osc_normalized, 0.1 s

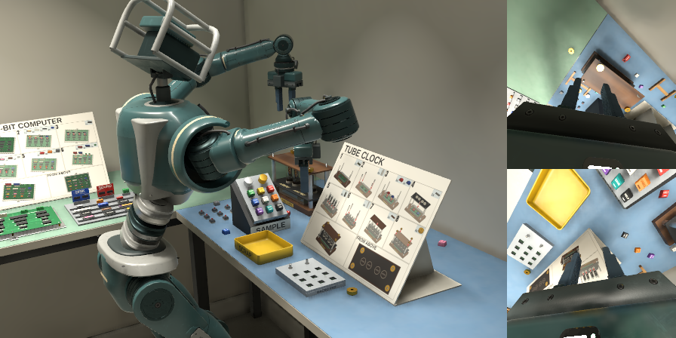R 348 -159 966, 0 -1 -100, 53 85 -1, 41. L 539 250 1091, 0 0 -100, 39 -92 -1, 38. Base. Camera -531 -1579 1512, 44 85 -28, 88 -47 -5

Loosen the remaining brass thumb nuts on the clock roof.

[0.079, 0.153, 0.036, -0.001, 0.006, -0.221, 0.26, 0.013, -0.036, -0.014, 0.002, 0.001, -0.230, 0.26, 0.000, 0.000, 0.000]
